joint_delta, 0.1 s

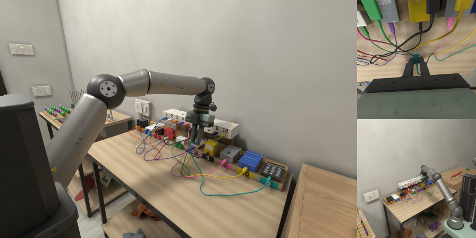R joints 80 36 -33 66 15 95 -21, -53 -544 127, 0 20 -98, -100 -1 0, 16. Torso joints 247. Base. Camera -393 -30 423, 62 -72 -31, -76 -65 2

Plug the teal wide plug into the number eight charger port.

R494472498510506474503484
